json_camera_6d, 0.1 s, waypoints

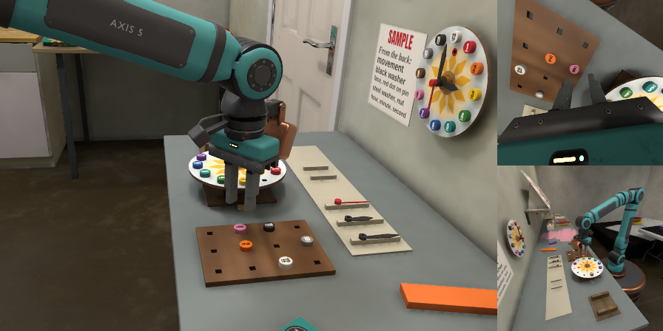R -13 58 742, -5 91 42, -78 -30 56, 30. Base. Camera 414, 5 -91 -41
{"arm": {"position": [-0.013, 0.058, 0.742], "rotation": [-0.630, 0.294, -0.719, -0.775, -0.298, 0.557], "gripper": 0.030}, "base": [0.000, 0.000, 0.000]}

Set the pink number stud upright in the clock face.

{"arm": {"position": [-0.013, 0.083, 0.737], "rotation": [-0.552, 0.319, -0.770, -0.832, -0.262, 0.488], "gripper": 0.030}, "base": [0.000, 0.000, 0.000]}
